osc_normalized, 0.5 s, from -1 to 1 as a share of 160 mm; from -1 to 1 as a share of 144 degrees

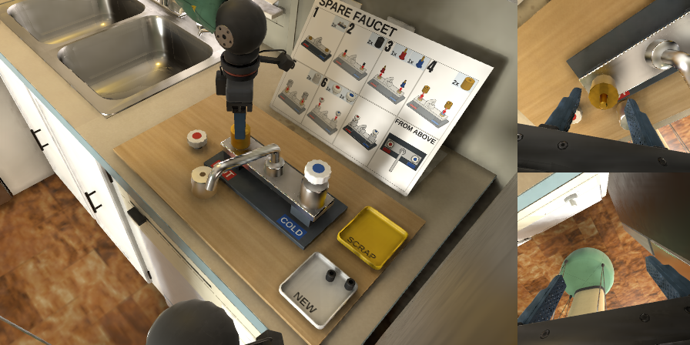R 467 -276 981, 0 0 -100, 0 -100 0, 110. L 747 118 1049, 0 1 -100, -53 -85 -1, 60. Base. Camera 451 -398 1575, 37 54 -75, 85 -53 3

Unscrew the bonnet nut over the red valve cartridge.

[0.000, 0.000, 0.000, 0.000, 0.000, 0.000, -1.00, 0.003, 0.002, -0.124, 0.000, 0.000, 0.000, -0.10, 0.000, 0.000, 0.000]
